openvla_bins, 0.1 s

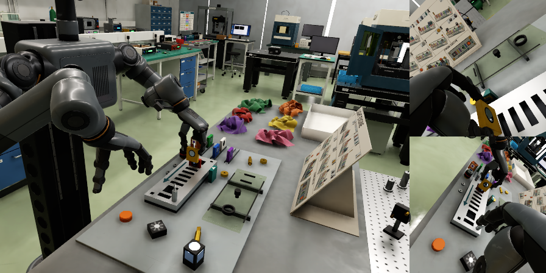R -197 91 653, -8 92 39, 53 -29 79, 96, tips 17 -13 122, 29 106 123, 6 107 125, -18 107 121. L -37 40 970, -7 91 40, -95 -19 26, 24, tips 17 -19 123, 26 -73 125, 6 -45 63, -14 -42 56. Base. Camera 545, 7 -91 -40

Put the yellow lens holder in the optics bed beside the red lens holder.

128 128 128 128 128 128 255 128 128 128 128 128 128 128 128 128 128 128 128 127 133 129 128 127 128 21 128 128 128 128 128 128 128 128 128 128 128 128 128 128 128
